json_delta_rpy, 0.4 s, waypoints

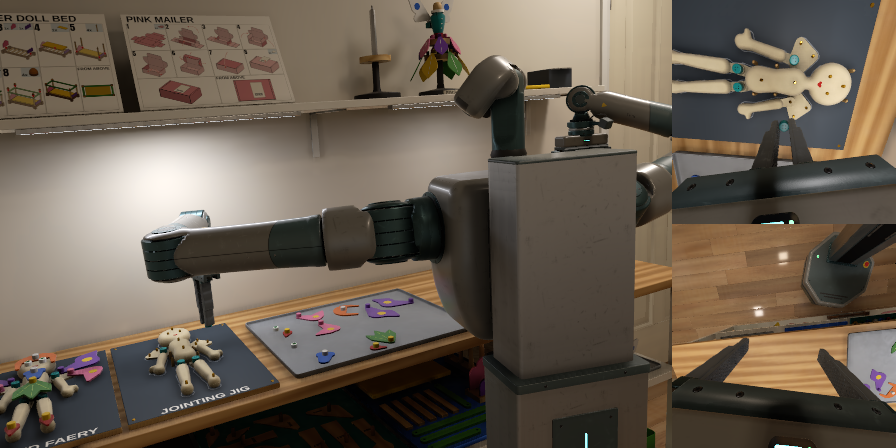R 419 -404 1111, 0 0 -100, 0 100 0, 128. L 534 621 871, -1 -1 -100, 88 47 -1, 18. Base. Camera -920 519 1356, 97 -18 -18, -19 -98 -8

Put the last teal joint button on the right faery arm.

{"right": {"position": {"x": -0.2, "y": -0.5, "z": 0.0}}, "left": {"position": {"x": 5.3, "y": 32.2, "z": -17.5}, "rotation": {"roll": 0.6, "pitch": -0.2, "yaw": 0.7}, "grip": 0.00}, "base": {"forward": -0.2, "left": 0.5, "turn_left": 0.0}}
